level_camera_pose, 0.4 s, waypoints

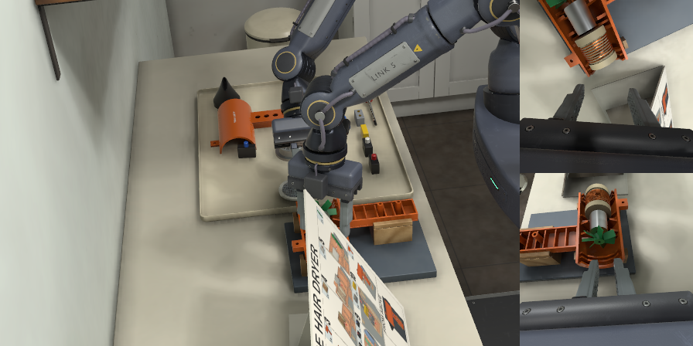R 8 953 1299, 6 68 -73, -100 1 -8, 21. L 28 908 1109, -5 99 -10, 89 0 -46, 60. Base. Camera 1810, -5 58 81, 100 9 0
R502738575506568427400501492021 L507727527495599490589500454060 B500500500

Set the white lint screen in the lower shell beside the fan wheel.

R499744584503593464400500493083 L506719528495600496562500421060
